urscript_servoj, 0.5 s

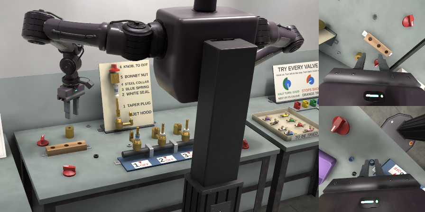R joints 64 68 -116 128 -52 -37 95, 228 -236 60, 1 0 -100, -70 72 0, 16. L joints 99 61 -123 103 -65 -1 -16, 441 326 155, 0 0 -100, -55 83 0, 37. Torso joints 846. Base. Camera -1121 742 896, 82 -42 -40, -43 -90 6
servoj([1.1105, 1.1825, -2.0211, 2.2417, -0.8989, -0.6530, 1.6658]) # right
rq_move(217) # right
servoj([1.7316, 1.0673, -2.1438, 1.7916, -1.1278, -0.0175, -0.2846]) # left
rq_move(170) # left
set_torso([0.846])
set_base([0.000, 0.000, 0.0000])

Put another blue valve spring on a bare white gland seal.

servoj([1.3041, 0.8293, -1.8515, 2.2009, -1.2785, -0.4299, 2.1334]) # right
rq_move(226) # right
servoj([1.7312, 1.0698, -2.1445, 1.7943, -1.1264, -0.0195, -0.2848]) # left
